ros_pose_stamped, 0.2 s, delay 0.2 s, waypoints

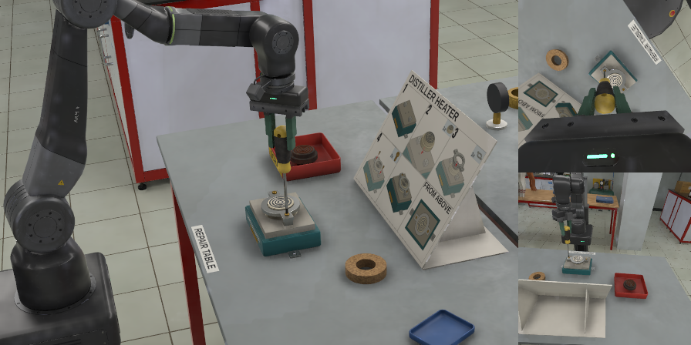R 561 21 250, 0 0 -100, -76 65 0, 31. Base. Camera 162 -1527 1007, 19 87 -46, 96 -25 -7
pose: {position: {x: 0.5607, y: 0.0214, z: 0.2499}, orientation: {x: 0.418, y: -0.908, z: -0.001, w: 0.000}}
gripper: {position: 0.0310}
base: {forward: 0.0000, left: 0.0000, turn_left: 0.000}

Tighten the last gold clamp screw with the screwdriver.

pose: {position: {x: 0.5592, y: 0.0229, z: 0.2464}, orientation: {x: -0.034, y: -0.999, z: -0.005, w: 0.000}}
gripper: {position: 0.0000}
base: {forward: 0.0002, left: 0.0005, turn_left: 0.000}
